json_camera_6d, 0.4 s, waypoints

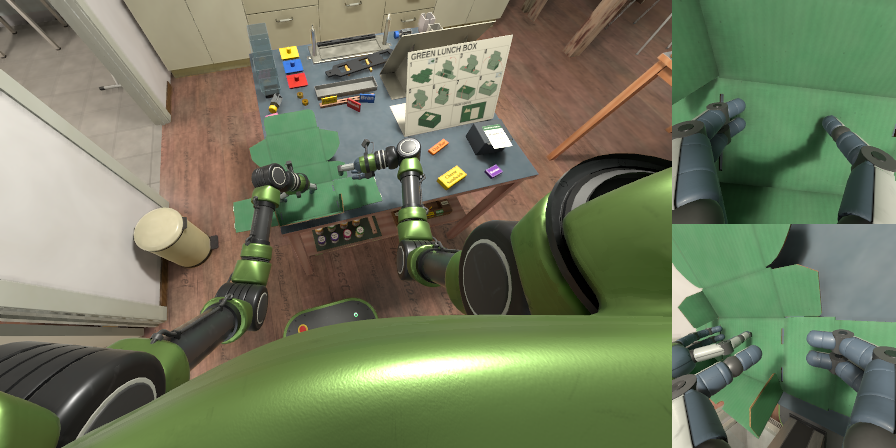R 37 -179 901, -59 15 80, 80 -6 60, 43, tips 0 -31 130, 12 30 131, -12 30 131. L -143 -111 927, -10 15 98, 96 -22 14, 86, tips 0 52 145, 12 -50 147, -12 -51 146. Base. Camera 821, 0 -41 -91
{"right": {"position": [0.037, -0.179, 0.901], "rotation": [-0.135, -0.987, 0.083, 0.797, -0.059, 0.601], "gripper": 0.043, "thumb": [0.000, -0.031, 0.130], "index": [0.012, 0.030, 0.131], "middle": [-0.012, 0.030, 0.131]}, "left": {"position": [-0.143, -0.111, 0.927], "rotation": [-0.242, -0.963, 0.121, 0.965, -0.225, 0.137], "gripper": 0.086, "thumb": [0.000, 0.052, 0.145], "index": [0.012, -0.050, 0.147], "middle": [-0.012, -0.051, 0.146]}, "base": [0.000, 0.000, 0.000]}

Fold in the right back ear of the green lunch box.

{"right": {"position": [0.025, -0.234, 0.973], "rotation": [-0.072, -0.996, -0.059, 0.803, -0.093, 0.589], "gripper": 0.044, "thumb": [0.000, -0.030, 0.129], "index": [0.012, 0.030, 0.131], "middle": [-0.012, 0.030, 0.131]}, "left": {"position": [-0.142, -0.104, 0.933], "rotation": [-0.216, -0.976, -0.038, 0.962, -0.220, 0.165], "gripper": 0.091, "thumb": [0.000, 0.056, 0.146], "index": [0.012, -0.049, 0.146], "middle": [-0.012, -0.055, 0.147]}, "base": [0.000, 0.000, 0.000]}
